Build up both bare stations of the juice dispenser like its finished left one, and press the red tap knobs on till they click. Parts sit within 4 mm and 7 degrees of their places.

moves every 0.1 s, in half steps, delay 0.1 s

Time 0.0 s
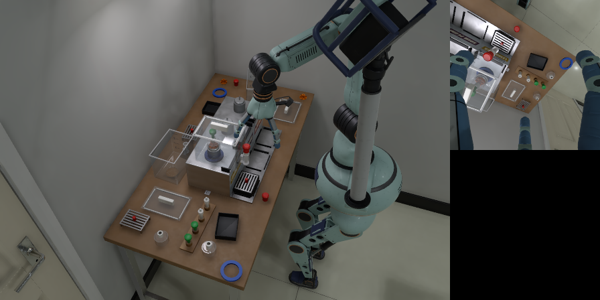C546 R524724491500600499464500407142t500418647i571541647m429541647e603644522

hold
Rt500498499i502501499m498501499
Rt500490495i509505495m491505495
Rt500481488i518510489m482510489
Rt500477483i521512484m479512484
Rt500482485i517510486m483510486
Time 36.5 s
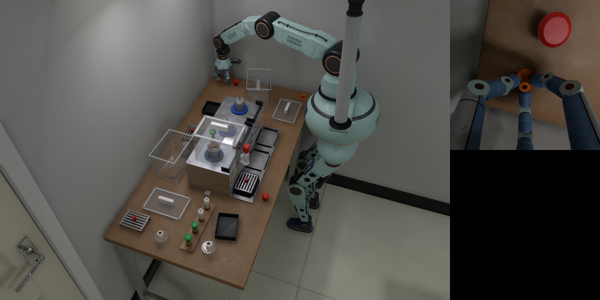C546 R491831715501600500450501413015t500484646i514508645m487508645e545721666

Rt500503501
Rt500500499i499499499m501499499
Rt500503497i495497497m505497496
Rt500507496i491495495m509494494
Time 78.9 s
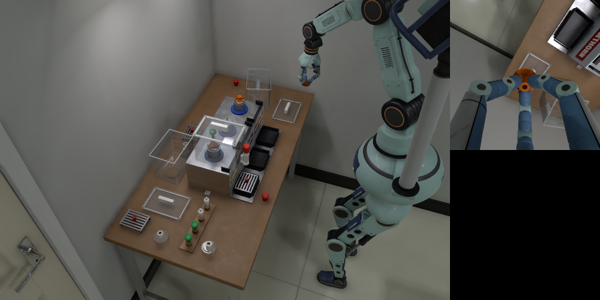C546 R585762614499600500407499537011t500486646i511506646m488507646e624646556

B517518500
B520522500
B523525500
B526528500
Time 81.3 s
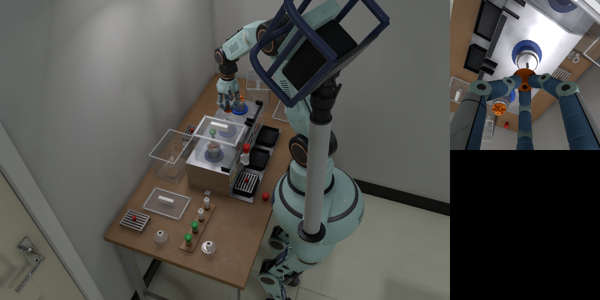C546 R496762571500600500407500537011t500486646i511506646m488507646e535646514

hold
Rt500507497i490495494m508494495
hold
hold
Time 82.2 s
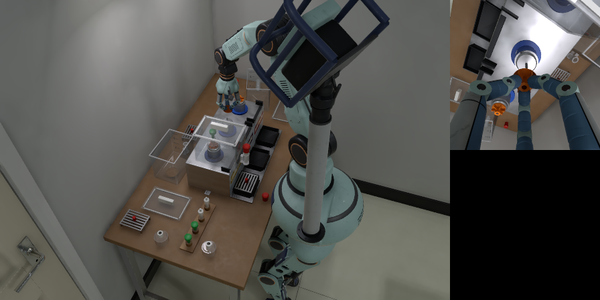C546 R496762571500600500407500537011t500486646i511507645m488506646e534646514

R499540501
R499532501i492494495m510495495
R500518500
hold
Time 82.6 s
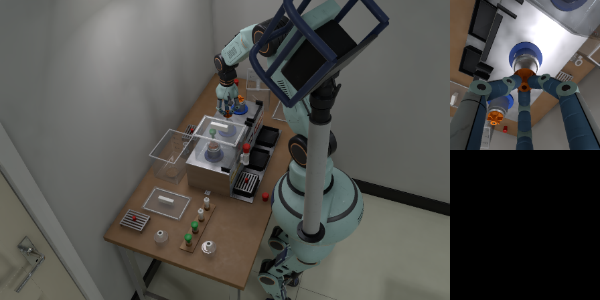C546 R496769571500600500407500537011t500486646i511506645m488506646e532649517

R500500500
hold
R500500500499498499500
R497504500500496497500
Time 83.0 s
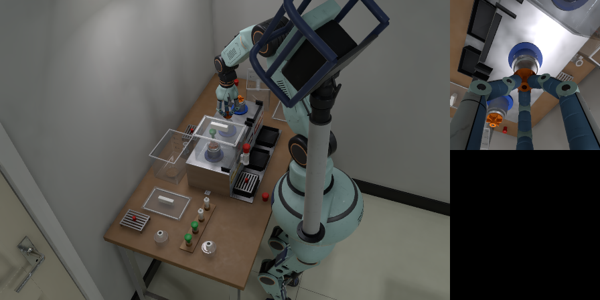C546 R496770571500600500407500537011t500486646i511506645m488506646e531650517

R494510500500496494500
R496510501500496494500
R499510501
R500512500
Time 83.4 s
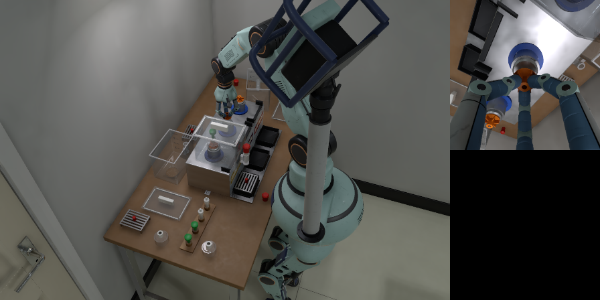C546 R495772572503600500406503534011t500486646i511506645m488506646e530651518

R501512499
R500510500
R500510500
R500512500
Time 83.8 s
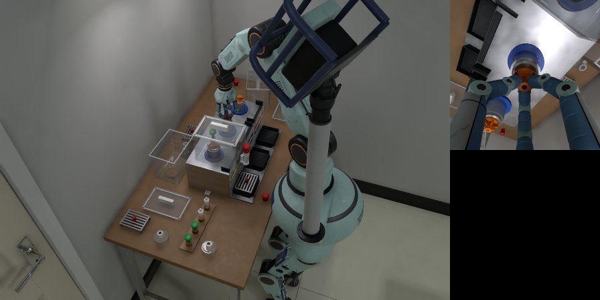C546 R495774572503600500406503534011t500486646i511506645m488506646e529652519

R500512500
R500510500
R500510500
R500512500
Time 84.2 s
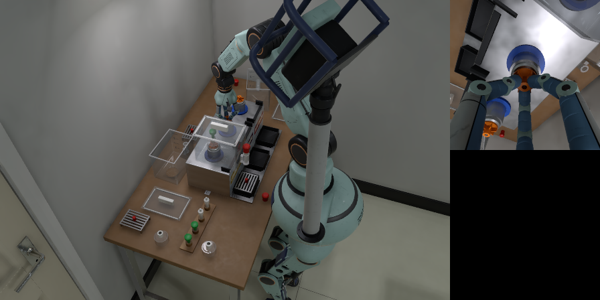C546 R495777572503600500406503534011t500486646i511506645m488506646e528653521

R500512500
R500510500
hold
R500500500
hold
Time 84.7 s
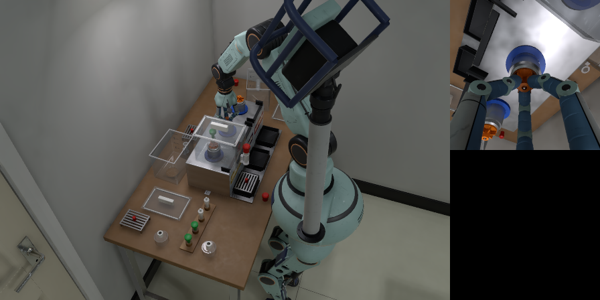C546 R495778572503600500406503534010t500486646i511506645m488506646e527654521

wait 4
Rt500505498i495497498m506497497
Rt500501499i499499499m501499499
Rt500498500i501501500m499501500
Rt500496500i503502500m497502500
Rt500495500i504502500m496502500
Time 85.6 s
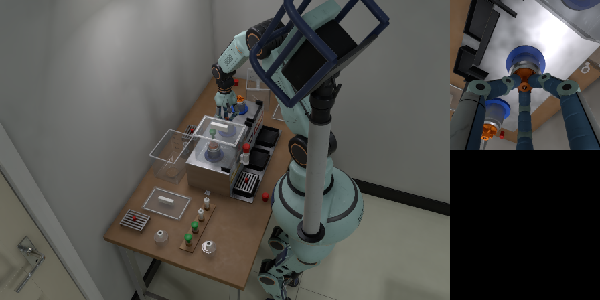C546 R495778572503600500406503534013t500485646i512507645m487507646e527654521

hold
hold
Ri502501500m498501500
R500492500i502502501m498501501
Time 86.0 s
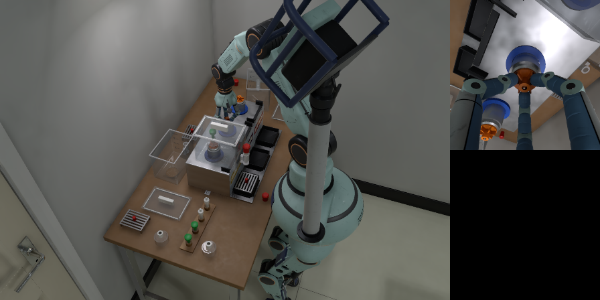C546 R495778572503600500406503534021t500480646i516508646m484509646e527654521

R499472499t500499501m499501501
R497448497t500494501i506504501m494504501
R493422493t500494500
R487406484
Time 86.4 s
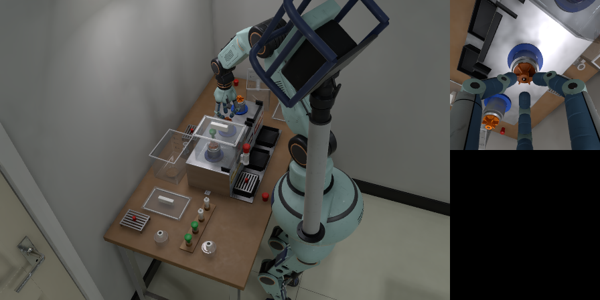C546 R494770571503600500406503534029t500477647i519511646m480511647e529651518

R476406473
R466412463t500499500
R456422453
R449432443
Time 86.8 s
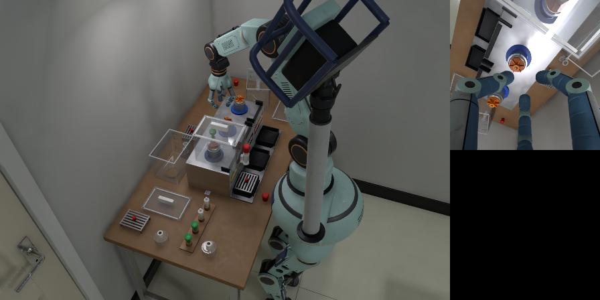C546 R488750564503600500406503534036t500474646i522513647m477513647e534644508

R443444435499500501500
R441452429
R441464424
R441474421499502501500
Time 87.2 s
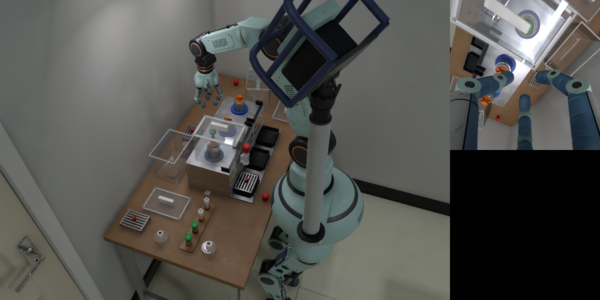C546 R478739552503600500406502534036t500474646i522513647m477513647e536641499

R439486419
R441498415
R442510414499500501500
R445518414
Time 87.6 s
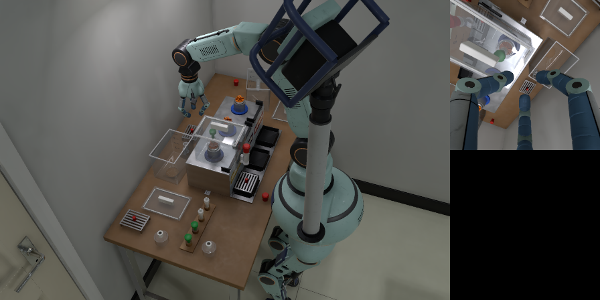C546 R464735533502600500406502535036t500474646i522513647m477513647e533640493

R449526415
R452536415
R455550421500500503500
R459560425
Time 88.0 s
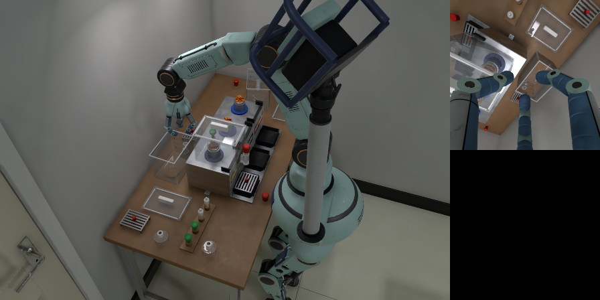C546 R452742512502600500406502535036t500474646i522513647m477513647e527642490

R465566428
R469570432
R470574434497502503500
R470574434
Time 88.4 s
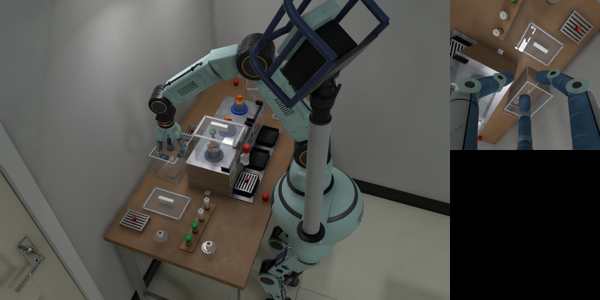C546 R444757496502600500406501535036t500474646i522513647m477513647e517647486

R473574434
R473574434
R473576434
R476576434
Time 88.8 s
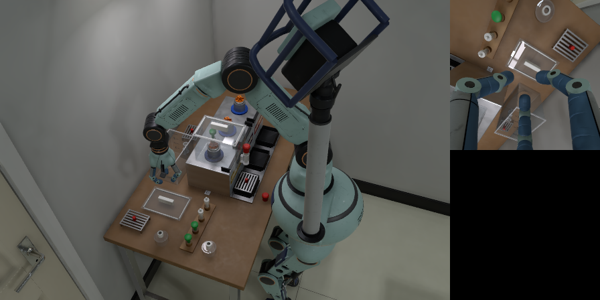C546 R438774481501600500407501536036t500474646i522513647m477513647e506655482

R477576435
R479578434
R479580434500500503500
R480578438
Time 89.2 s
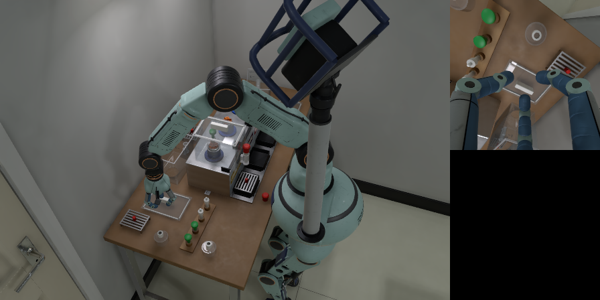C546 R433791467501600500407501536036t500474646i522513647m477513647e494666475

R483576446
R489570458499500501500
R493554470
R496536484
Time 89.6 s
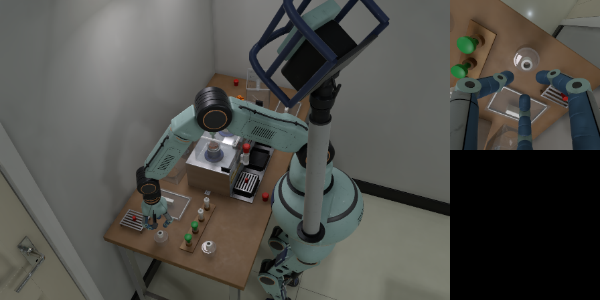C546 R429807456501600500407500536036t500474646i522513647m477513647e486678467

R499518493
hold
hold
hold
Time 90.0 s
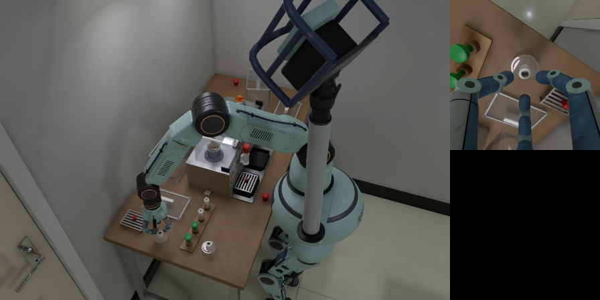C546 R429811454500600500407500536036t500474646i522513647m477513647e484682466

R500514503
R500530503
R500538503
R499538501t500501500i499500500m501500500
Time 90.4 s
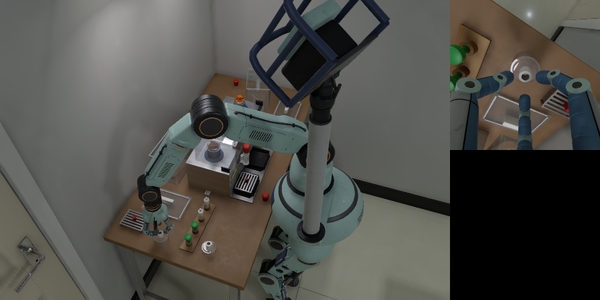C546 R429815455500600500407500536036t500474646i522513647m477513647e483684466

R500534500t500503499i495497498m506497498
R500526500t500503500i498499500m503499500
R500514500t500503499i496498498m504497498
R500504500t500501501i500500501m500500501
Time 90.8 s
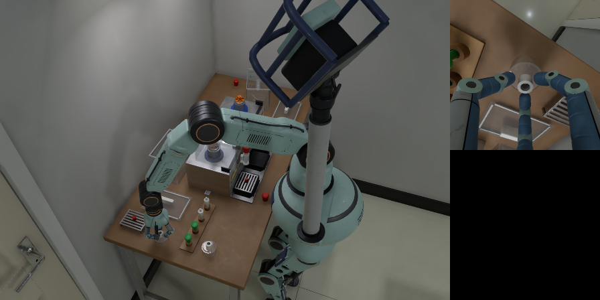C546 R429822455500600500407500536030t500476646i520512646m480511646e480689466

Rt500502500i497498499m504498499
Rt500503501i498499501m502499501
Rt500511500i491495500m509495500
Rt500503500i500500501m501500500
Rt500505498i495497498m506496497
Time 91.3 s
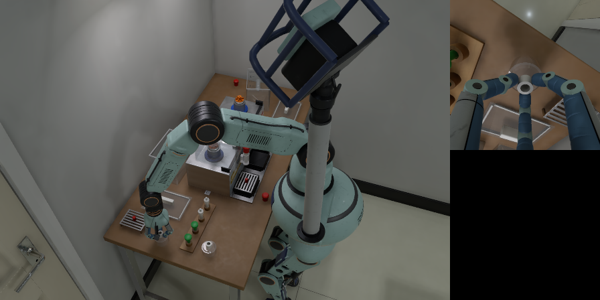C546 R429822455500600500407500536019t500483647i515509647m485509647e480690466

Rt500506496i491495495m509494495
hold
hold
Rm509495496
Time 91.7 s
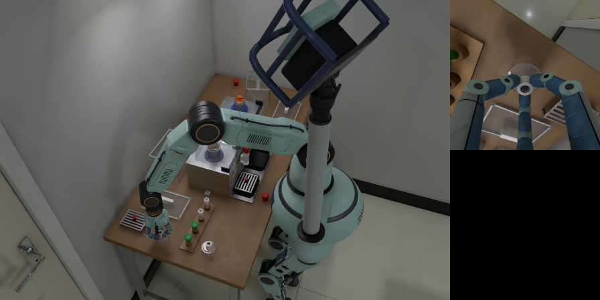C546 R429822455500600500407500536017t500484646i514508646m486508646e480690466

hold
Rt500506498i492495496
Rm510495495
R499486504t500507497i491495495
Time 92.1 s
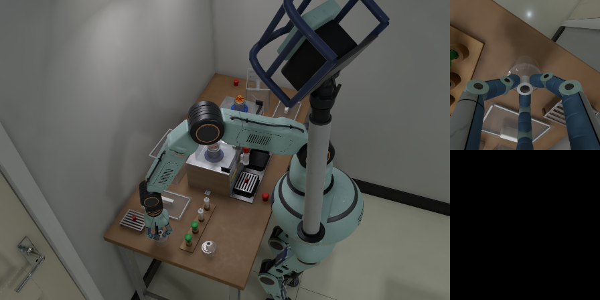C546 R429822455500600500407500536017t500483646i514508646m486508646e480690466

R499464510
R497440525
R493424547
R490418564
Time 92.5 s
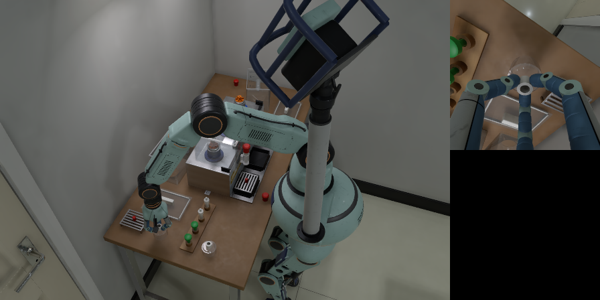C546 R428812459500600500407500536016t500484646i514507645m486508646e483684468

R490422575
R490424581
R491428582
R493430583i490497496m510494495
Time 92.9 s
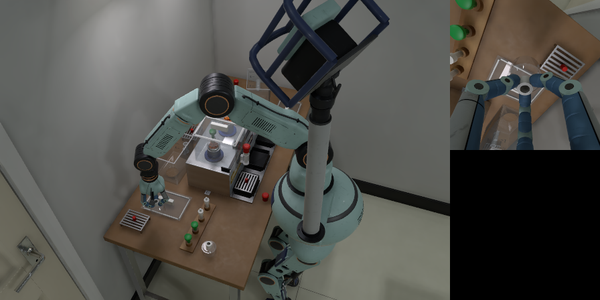C546 R427797473500600499407500536016t500484646i514507645m486508646e489673477

R496430586
R499430586
R503432585501502499500
R504434586
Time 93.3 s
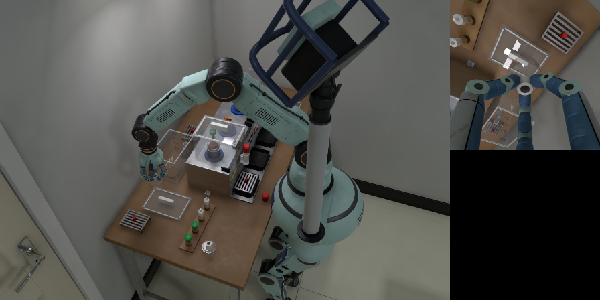C546 R426779494500600499407500536016t500484646i514508646m486508646e495666486

R507440592
R513450595
R517460599
R524468603
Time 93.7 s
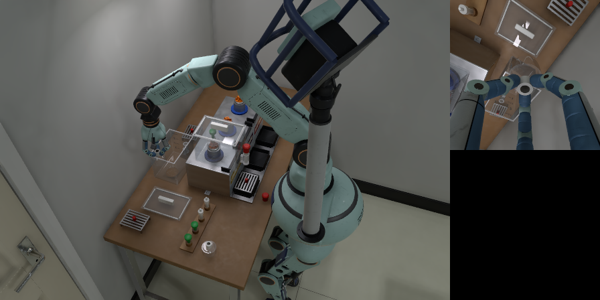C546 R428767515500600499407500537016t500484646i514508646m486508646e500662494

R527472603
R533476600
R538478600
R545480599
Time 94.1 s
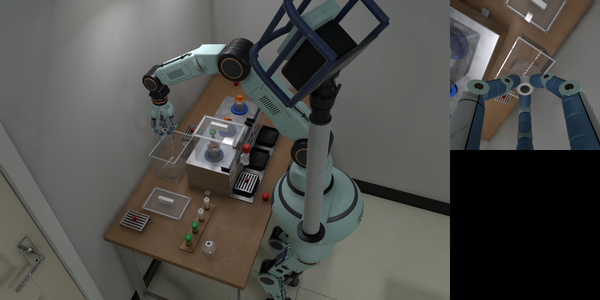C546 R434761538500600499407500537016t500484646i514508646m486508646e505661503

R548482596
R554484593
R561486589
R566486586
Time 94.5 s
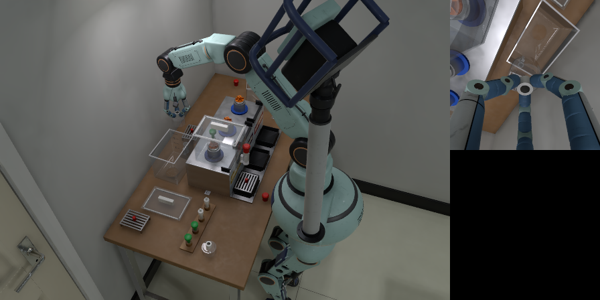C546 R446757559500600499407500537016t500484646i514508646m486508646e510660512

R571488585
R575492581
R578494575
R581494572
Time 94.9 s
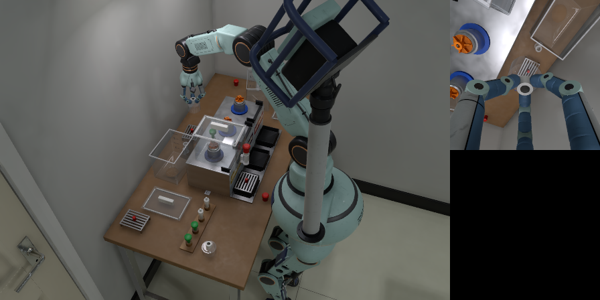C546 R462755577499600499407500537016t500484646i514508646m486508646e517659519

R583496569
R588498565t500506497i491495495
R590500562
R593504559
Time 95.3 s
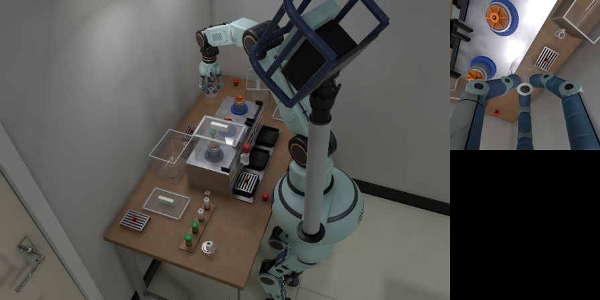C546 R481754593499600500407499537016t500484646i514508646m486508646e525658526

R595508555
R592514550
R589522544
R571526534
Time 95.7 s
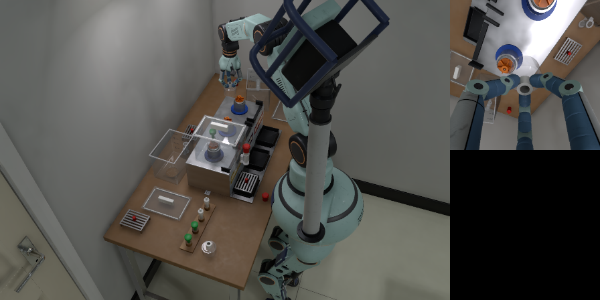C546 R501756604499600500407499537016t500484646i514508645m486508646e533658532

R547528521
R525522511
hold
R500502500
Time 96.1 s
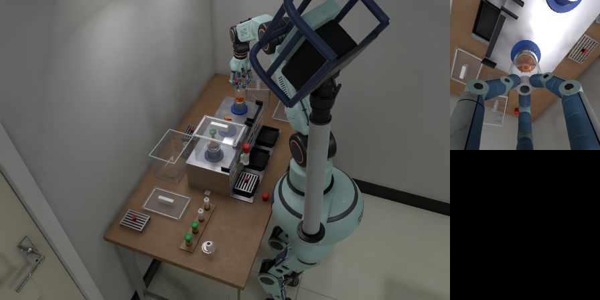C546 R511762609499600500407499537016t500484646i514508645m486508646e537660536

hold
hold
R500502500
R499506499
R497510500501500499500
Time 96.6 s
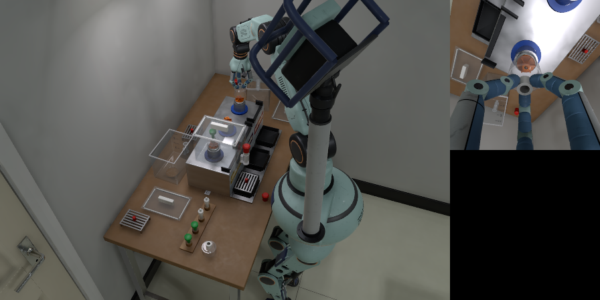C546 R510762609499600500407499537016t500484646i514508645m486508646e537660536

R497512500
R497512500
R499510499503500500500
R499510499
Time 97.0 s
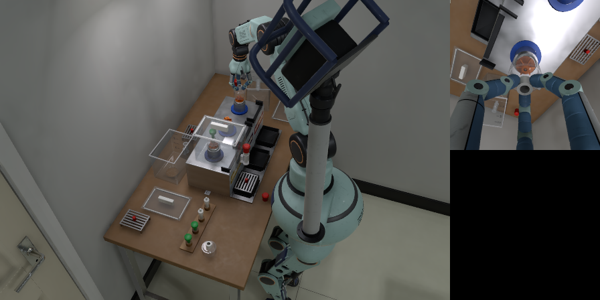C546 R510764609500600501407500537016t500484646i514508645m486508646e536661536

R499510499
R500512500
R500512500
R500510500
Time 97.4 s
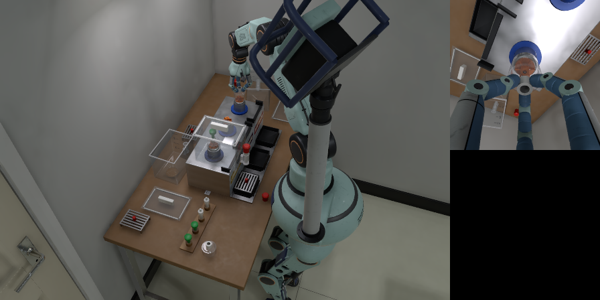C546 R510767609500600502407500537016t500484646i514508645m486508646e536661537

R500510500i491497496m511494494
R500510500
R500512500
R500512500
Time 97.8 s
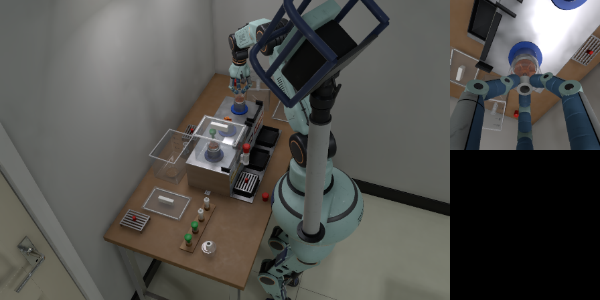C546 R510769609500600502407499537016t500484646i514508645m486508646e536662537

R500512500
R500510500
R500510500
R500510500
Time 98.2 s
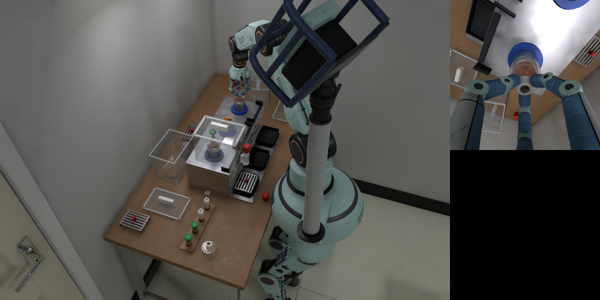C546 R510772609500600502407499537016t500484646i514508645m486508646e535663538

R500508500
R500500500
hold
hold
